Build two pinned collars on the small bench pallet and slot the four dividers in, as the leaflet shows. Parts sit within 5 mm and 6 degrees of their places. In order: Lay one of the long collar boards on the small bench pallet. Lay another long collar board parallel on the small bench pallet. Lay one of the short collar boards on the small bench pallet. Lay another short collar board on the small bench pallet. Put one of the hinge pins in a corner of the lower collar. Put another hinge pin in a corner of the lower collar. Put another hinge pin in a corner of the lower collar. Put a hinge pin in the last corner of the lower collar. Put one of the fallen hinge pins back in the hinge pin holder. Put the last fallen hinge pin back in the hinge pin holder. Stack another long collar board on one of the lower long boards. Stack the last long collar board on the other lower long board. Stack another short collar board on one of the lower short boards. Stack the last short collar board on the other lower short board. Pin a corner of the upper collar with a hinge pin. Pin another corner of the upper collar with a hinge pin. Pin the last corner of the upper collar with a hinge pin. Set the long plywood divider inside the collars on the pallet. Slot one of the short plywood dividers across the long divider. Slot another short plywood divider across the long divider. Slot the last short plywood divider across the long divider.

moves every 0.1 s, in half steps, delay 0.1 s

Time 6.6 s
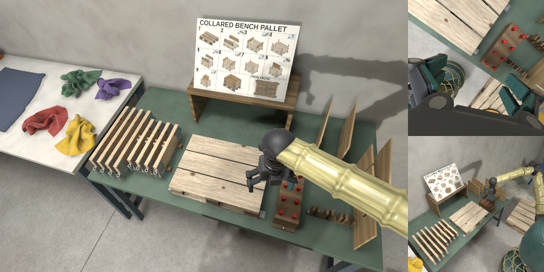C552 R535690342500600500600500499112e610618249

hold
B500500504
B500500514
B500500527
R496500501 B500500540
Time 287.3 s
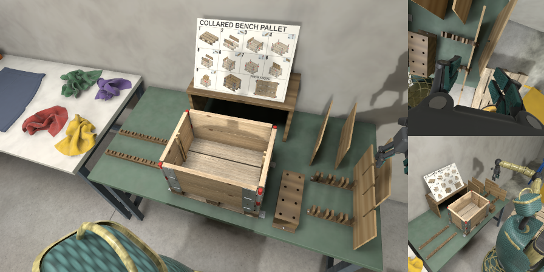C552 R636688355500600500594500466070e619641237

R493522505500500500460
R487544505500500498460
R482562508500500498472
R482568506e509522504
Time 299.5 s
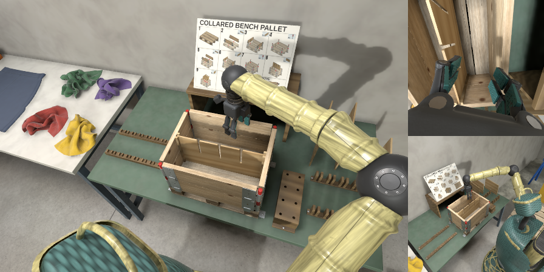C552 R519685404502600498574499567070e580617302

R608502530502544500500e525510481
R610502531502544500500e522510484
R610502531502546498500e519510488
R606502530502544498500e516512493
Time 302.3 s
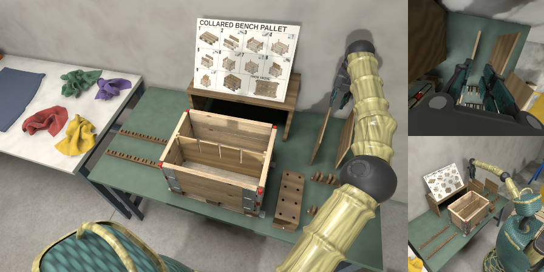C552 R619699435500600500588500453024e585645320

R486566509
R491558504
R496550501
R498542500
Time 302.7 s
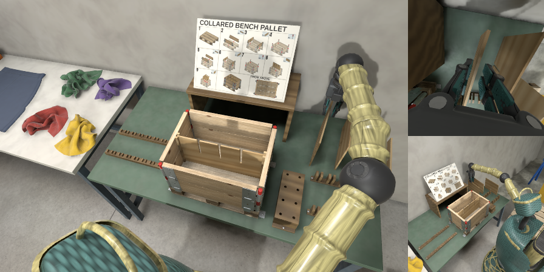C552 R617712437500600500588500453024e586648321

R500534500
R498520500e509512496
R498508500
R498502500
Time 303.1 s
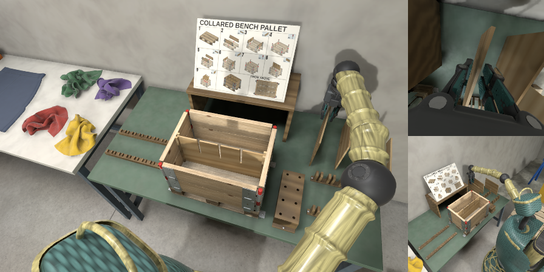C552 R617718436500600500588500453024e588651320

hold
R498498500500498498476
R500498500
R500498500500500500500
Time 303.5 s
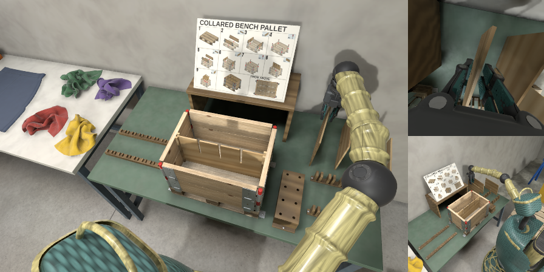C552 R617718436501600500589500454010e588650320

hold
hold
hold
R498486500
R498470500
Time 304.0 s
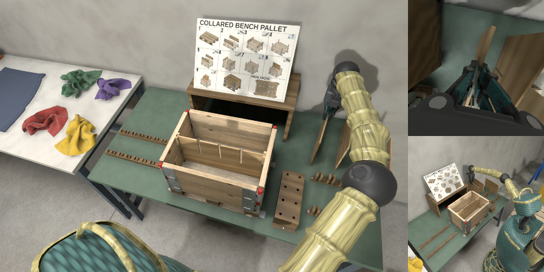C552 R617717437500600500589500454006e588650320

R496440499
R491418496
R474406488
R457404480500498500500e496448472
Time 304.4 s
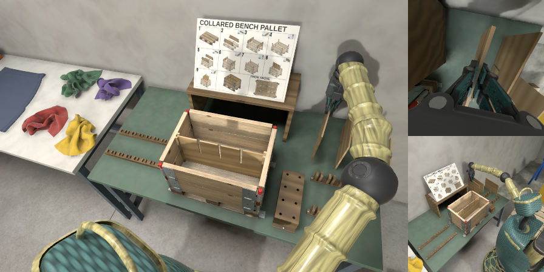C552 R614702436500600500589500454006e585643318

R443408473
R437412471
R431412470500498502500
R429412470e492444463
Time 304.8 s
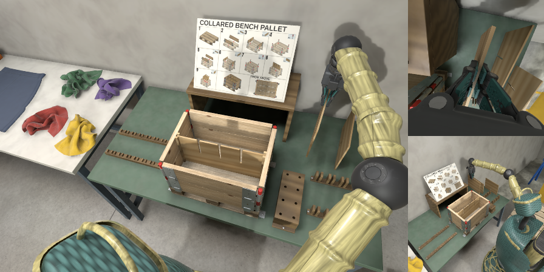C552 R602683429501600501589500455006e584629310

R429412468498496500500e489448467
R431414468e486450470
R433414469500498502500
R431414468500498502500
